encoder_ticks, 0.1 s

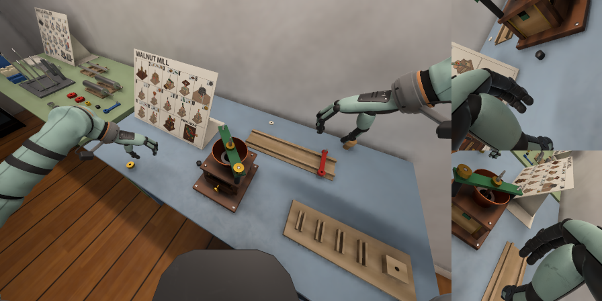R joints 43 89 -5 128 130 -86 28, 404 -246 262, 1 -1 -100, 64 77 0, 38, tips 12 14 104, 18 64 105, 4 64 105. L joints 33 64 -14 104 119 -89 -15, 475 285 79, 0 -1 -100, -35 94 -1, 43, tips 12 -12 104, 18 -67 105, 3 -67 105. Torso joints 203. Base. Head 0 43. Camera 165 0 515, 60 0 -80, 0 -100 0
2537,3061,1991,3499,3529,1067,2366,38,12,14,104,18,64,105,4,64,105,2418,2775,1887,3230,3405,1034,1878,43,12,-12,104,18,-67,105,3,-67,105,203,0,0,2048,2048,2537

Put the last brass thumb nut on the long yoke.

2539,3060,1989,3499,3529,1066,2367,38,12,14,104,18,64,105,4,65,105,2325,2791,1953,3212,3359,1084,1872,43,12,-12,104,18,-67,105,3,-67,105,203,0,0,2048,2048,2536
